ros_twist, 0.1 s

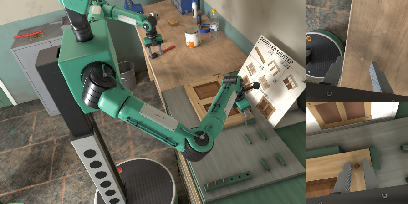R 684 -190 940, 33 -1 -94, 0 -100 1, 22. L 376 422 1028, 0 0 -100, 100 1 0, 50. Base. Camera 216 -1058 1870, 4 77 -64, 97 -19 -18

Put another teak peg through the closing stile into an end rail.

right_twist: {linear: {x: -0.037, y: -0.046, z: 0.096}, angular: {x: 0.00, y: 0.00, z: 0.00}}
right_gripper: {position: 0.022}
left_twist: {linear: {x: 0.000, y: 0.000, z: 0.000}, angular: {x: 0.00, y: 0.00, z: 0.00}}
left_gripper: {position: 0.050}
cmd_vel: {linear: {x: 0.000, y: 0.000}, angular: {z: 0.00}}
